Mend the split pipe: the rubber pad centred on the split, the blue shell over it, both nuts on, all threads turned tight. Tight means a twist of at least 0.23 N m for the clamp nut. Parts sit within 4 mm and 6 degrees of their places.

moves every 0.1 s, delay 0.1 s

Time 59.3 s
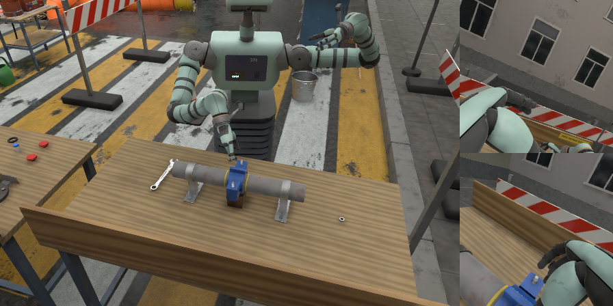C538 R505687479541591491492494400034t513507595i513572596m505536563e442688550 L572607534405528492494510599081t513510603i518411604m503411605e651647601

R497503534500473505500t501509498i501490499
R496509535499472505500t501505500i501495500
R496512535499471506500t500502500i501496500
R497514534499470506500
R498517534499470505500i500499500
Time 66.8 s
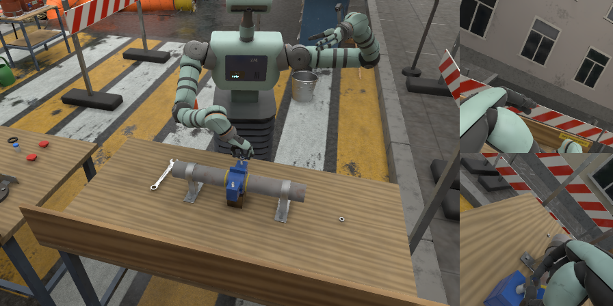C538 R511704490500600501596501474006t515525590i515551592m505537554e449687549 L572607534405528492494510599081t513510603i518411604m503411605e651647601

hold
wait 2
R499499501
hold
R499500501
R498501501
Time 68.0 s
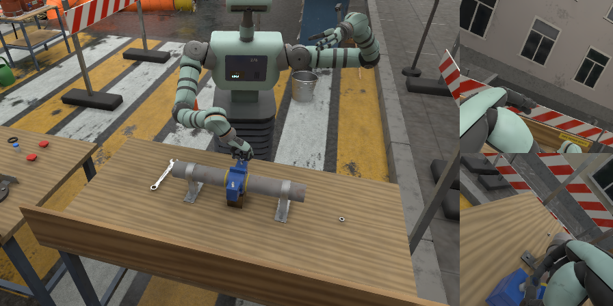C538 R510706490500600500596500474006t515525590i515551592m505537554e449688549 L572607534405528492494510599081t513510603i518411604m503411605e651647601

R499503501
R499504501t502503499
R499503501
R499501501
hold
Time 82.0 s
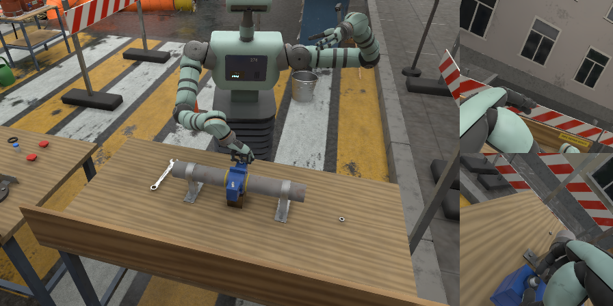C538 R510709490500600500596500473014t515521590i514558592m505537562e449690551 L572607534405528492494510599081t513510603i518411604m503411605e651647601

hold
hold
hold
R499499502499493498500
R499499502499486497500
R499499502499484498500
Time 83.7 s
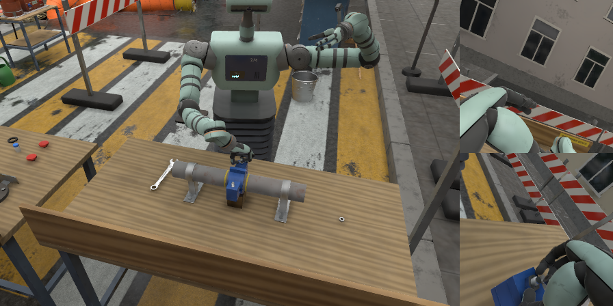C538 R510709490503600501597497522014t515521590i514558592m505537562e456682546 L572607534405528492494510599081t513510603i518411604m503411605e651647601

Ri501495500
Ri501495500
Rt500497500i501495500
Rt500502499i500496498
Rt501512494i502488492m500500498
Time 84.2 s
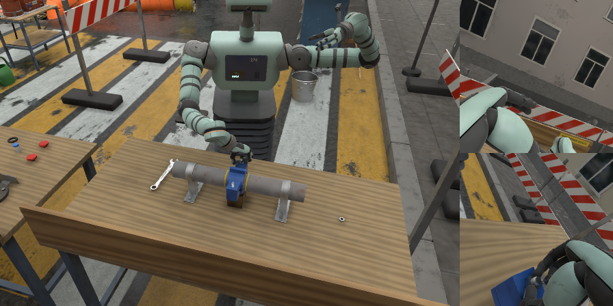C538 R510709490503600501598497522007t515525590i515551592m505537562e456682546 L572607534405528492494510599081t513510603i518411604m503411605e651647601

Rt502521489i504481486m500500497
Rt503522487i505480484
R499499501500501500500t503524486i505478483m500500497
R499499501500507500500m500500497
R499499501500514500500
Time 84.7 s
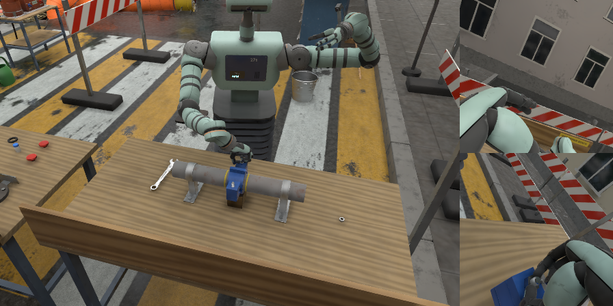C538 R511709490503600501598497520005t515526590i515551592m505537559e456682546 L572607534405528492494510599081t513510603i518411604m503411605e651647601

R499500501499517500500t503523485m500500497
R498500501499518499500
R498500501500518499500
R498500501501518500500i505477482m500500498e495513508
R498500501500518500500
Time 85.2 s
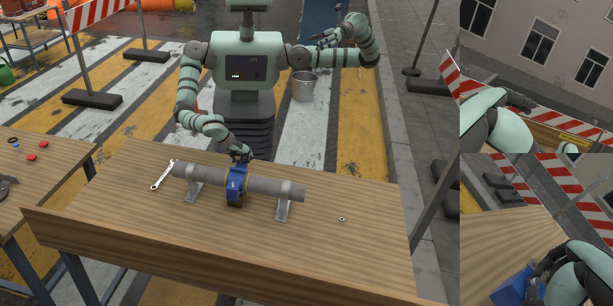C538 R510709491503600499600497491005t513526591i516551592m505537555e450688549 L572607534405528492494510599081t513510603i518411604m503411605e651647601

R498500500500518500500
R498500500500519500500t506523484m500501499
R498500500500519500500
R498500500500518500500
R497500499500518500500
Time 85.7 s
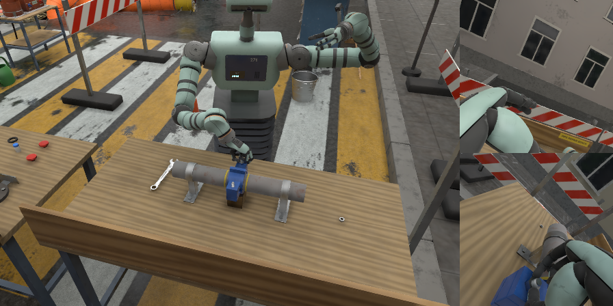C538 R511709491503600498591497459006t510526591i516551593m505538553e447694553 L572607534405528492494510599081t513510603i518411604m503411605e651647601

R497500499500519500500
R497500499500517499500t510524484
R497500499500504499500
R497500499500491500500
R497500498500491500500
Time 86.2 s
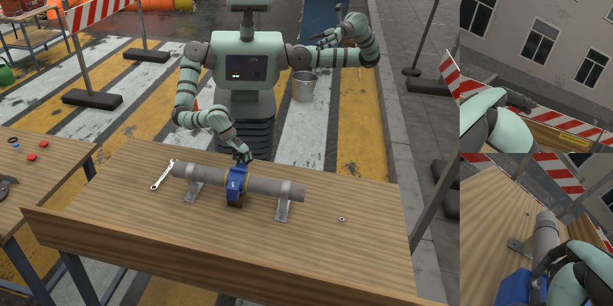C538 R511709491503600498579496439006t507526591i516551593m505538553e446696555 L572607534405528492494510599081t513510603i518411604m503411605e651647601

hold
Rt511524483i505477482
hold
R499499500500500500500
hold
hold
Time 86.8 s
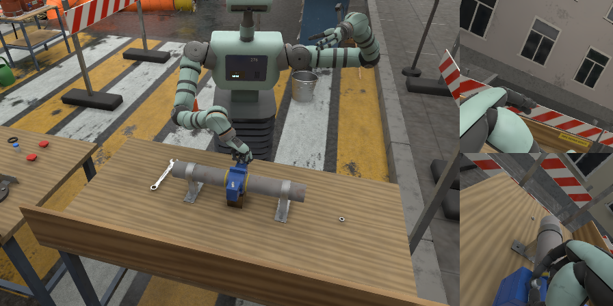C538 R511709491503600498584497446006t509526591i516551593m505538553e446695554 L572607534404528492494510599081t513510603i518411604m503411605e651647601

hold
R499498501500500500500
Rt512524482
hold
hold
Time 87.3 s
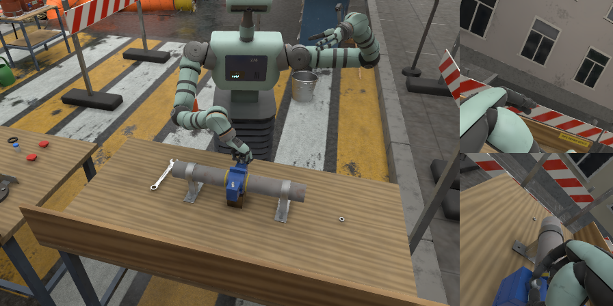C538 R511709491503600498585497448006t509526591i516551593m505538553e446695554 L572607534405528492494510599081t513510603i518411604m503411605e650647601

Rt512524483i505478483
Rt507513494i502488494
Rt500499500i500499500
Ri500501500
R500499502t499498500i499502500
Rt500497500i499503500
Rt500496500i499504500
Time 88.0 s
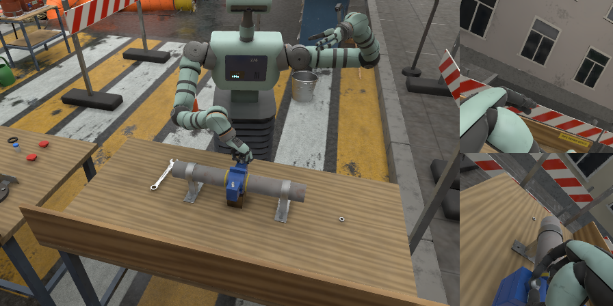C538 R511708491503600498585497447007t509525591i516551593m505538553e446695554 L572607534405528492494510599081t513510603i518411604m503411605e651647601

Rt502493500i499507499m500499504
Rt503496500m500500505
Rt504498500i499503499m500500505
Rt503501499m500500505
Rm500499504
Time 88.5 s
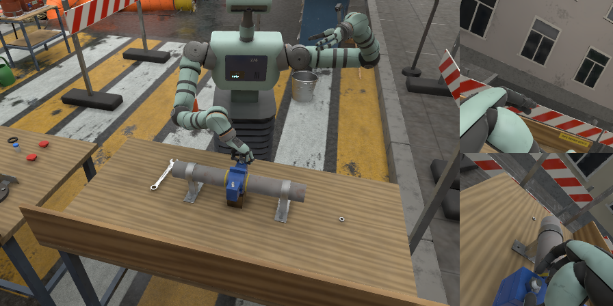C538 R511709491503600498585497447017t511519591i515559592m505537557e446695554 L572607534405528492494510599081t513510603i518411604m503411605e651647601

Rm500499503
Rt501500500m500500502
Rt501500500
hold
R498495501500501500500
R497490500500502500500
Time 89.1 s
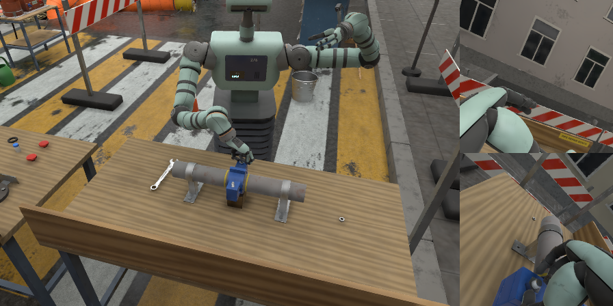C538 R511708491503600498585497447016t514520590i514559592m505537562e446695554 L572607534405528492494510599081t513510603i518411604m503411605e651647601

R497482499
R498475500
R499475501
R499481502
R499488501
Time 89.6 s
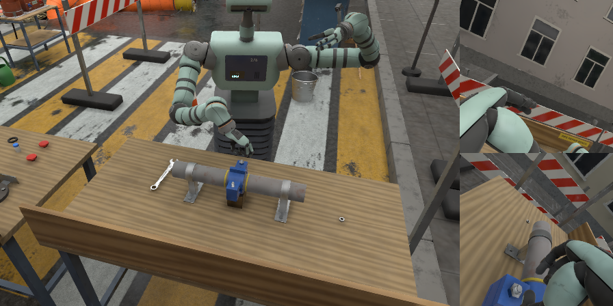C538 R510698490503600498584497445016t514520590i514559592m505537562e446690551 L572607534405528492494510599081t513510603i518411604m503411605e651647601

R499494501
hold
hold
hold
B501503501
B503510504
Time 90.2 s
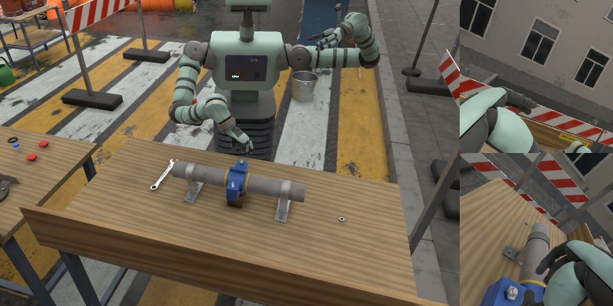C538 R510697491503600498584497445016t514520590i514559592m505537562e445688550 L572607534405529492494510599081t513510603i518411604m503411605e651647601

B507520508
B510530512
B512539515
B515546519
B517552521
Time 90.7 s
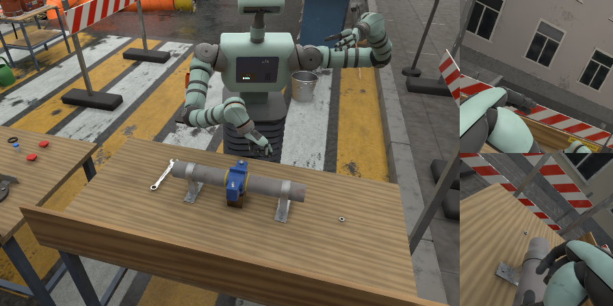C538 R531697485503600499586497449016t514520590i514559592m505537562e461688543 L590607531405529488490510599081t513510603i518411604m503411605e664648601

B518558523
B519561525
B520563526
B520563525
B519562524
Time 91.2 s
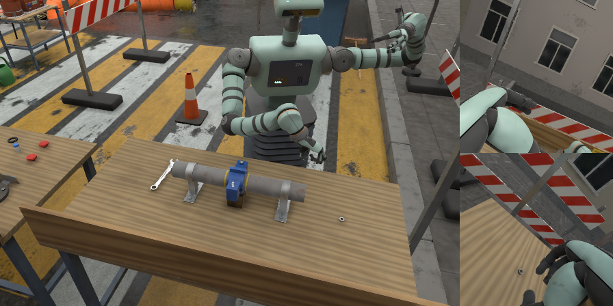C538 R577697477503600499590497457016t514520590i514559592m505537562e501688528 L633607528407529479481510598081t513510603i518411604m503411605e698647605

B518558524
B517553522
B515547519
B513540516
B510532513
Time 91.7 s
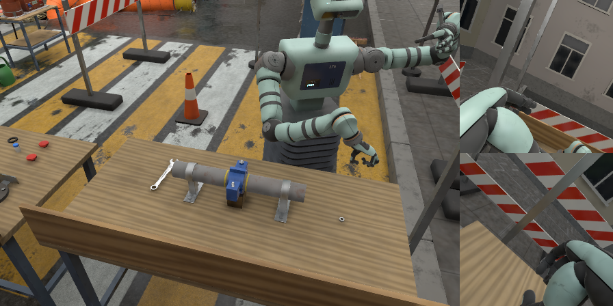C538 R617697473503600499593497464016t514520590i514559592m505537562e540688518 L668607529408528472473510596081t513510603i518411604m503411605e730647611

B507522509
B504512505
hold
hold
hold
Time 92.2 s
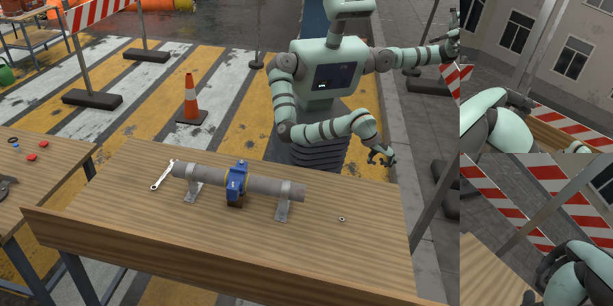C538 R631697473503600499594497467016t514520590i514559592m505537562e554688515 L681607530409529469471510595081t513510603i518411604m503411605e741646613

hold
hold
hold
hold
hold
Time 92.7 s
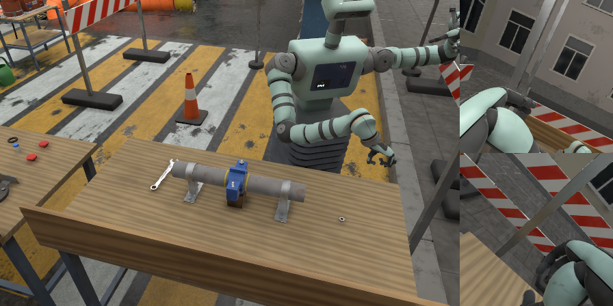C538 R632697473503600499594497467016t514520590i514559592m505537562e554688515 L681607530409528469471510595081t513510603i518411604m503411605e741647613

hold
hold
R499500500500501500500
R496507496502507502500
R488520490505519504500e493502501
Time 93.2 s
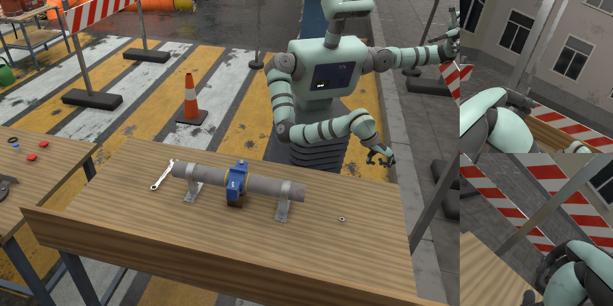C538 R631697472502600500594498465016t514520590i514559592m505537562e554688515 L681607530409528469471510595081t513510603i518411604m503411605e741647613

R479533482506532506500e486503501
R470544476506541506500e483504502
R463549472503547505500e480505503
R458548472498548503500e480504504
R457542475494543501500e480504505
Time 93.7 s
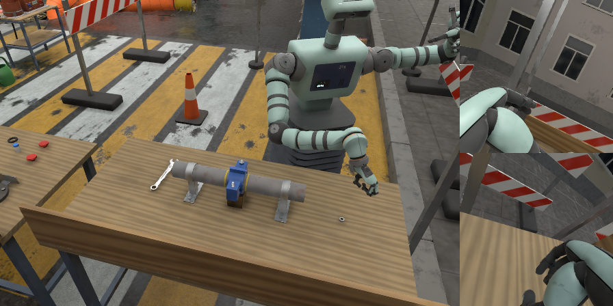C538 R619717462497599510556510418016t514520590i514559592m505537562e546690516 L680607530409529469471510595081t513510603i518411604m503411605e741647613

R462532480492534500500e484503504
R472522487493523499500e489503503
R484511493496512499500e495501501
hold
hold
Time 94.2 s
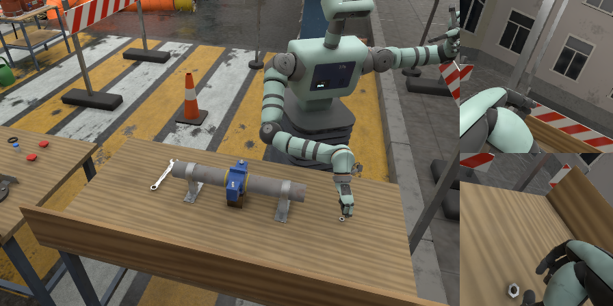C538 R602733452500600500505500400016t514520590i514559592m505537562e539692518 L680607530409528469471510595081t513510603i518411604m503411605e741647613

hold
hold
R499503501
R499509501
R499514501
R499518500499501500500
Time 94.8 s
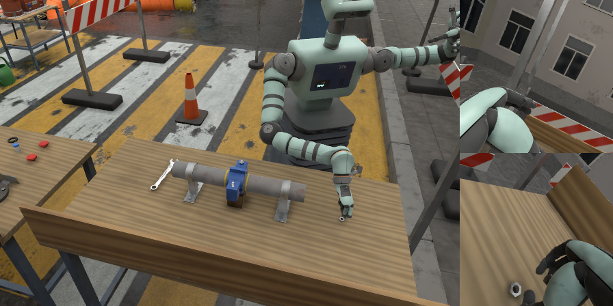C538 R602735452500600500504500400016t514520590i514559592m505537562e539692518 L681607530409528469471510595081t513510603i518411604m503411605e741647613

R500517500
R499513501
R499509501
R499507501
R499503501
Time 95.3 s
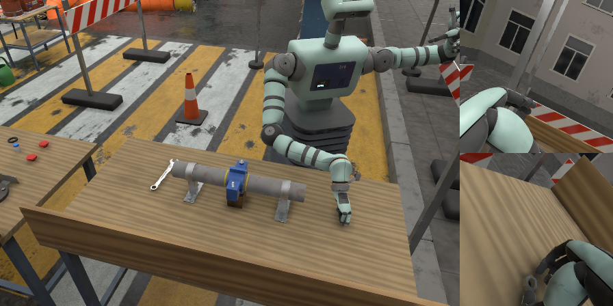C538 R602744451500600500503500400016t514520590i514559592m505537562e540695520 L681607530409528469471510595081t513510603i518411604m503411605e741647613

hold
hold
Rt501505500i501495500
hold
Ri500495500
Ri500495500
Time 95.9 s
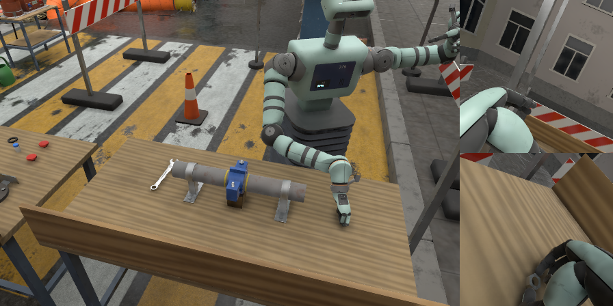C538 R602745451500600500504500400013t514522590i515557592m505537562e541696520 L681607530409528469471510595081t513510603i518411604m503411605e741647613

Rt500502500i500495500
Ri501495500
Rt499499500i500499499
Rt500502499i501497498m500500498
Rt500502498m500500497
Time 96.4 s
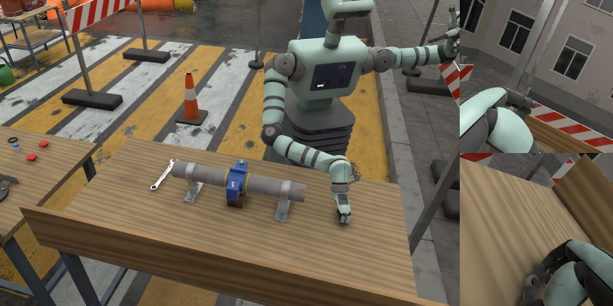C538 R602745451500600500504499400007t515524591i515551592m505537562e541696520 L681607530409528469471510595081t513510603i518411604m503411605e741647613

Rt501505498i501496498
Rm500500497
Rm500500497
Rt500503499
R499495501m500500497
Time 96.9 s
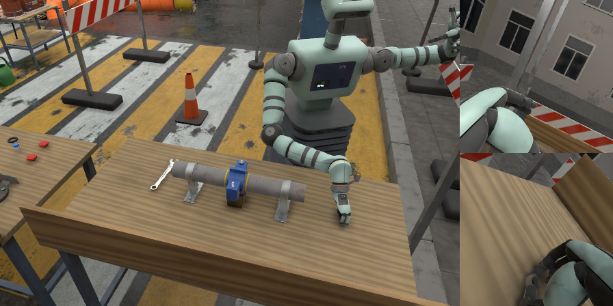C538 R602745451500600500504500400006t515525590i515551592m505537559e541696520 L681607530409528469471510595081t513510603i518411604m503411605e741647613

R499488501
R498478501500498500500
R496468501500495500500
R492459501500493500500e485483492
R485451501500492500500
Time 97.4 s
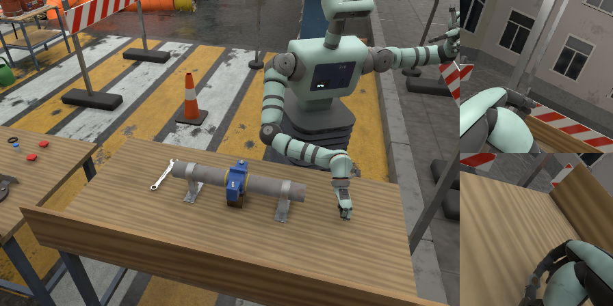C538 R601736452500600499507499400006t515525590i515551592m505537555e538693519 L681607530409528469471510595081t513510603i518411604m503411605e741647613

R475448502500491500500
R466451503501490500500
R458455504501490500500
R451461504500489500500
R446468505500489500500
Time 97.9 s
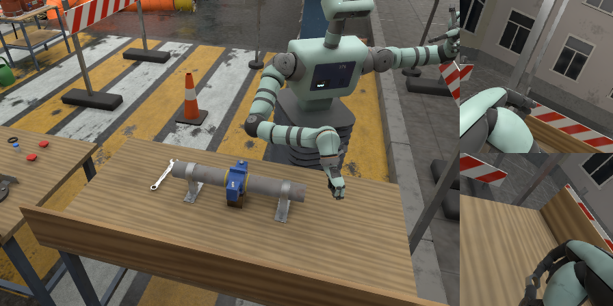C538 R587711453500600499524500403006t515525590i515551592m505537555e521682518 L681607530409528469471510595081t513510603i518411604m503411605e741647613

R443474505500490500500
R441479505501490500500
R439484505501490500500
R439488505500490500500
R439492505500490500500
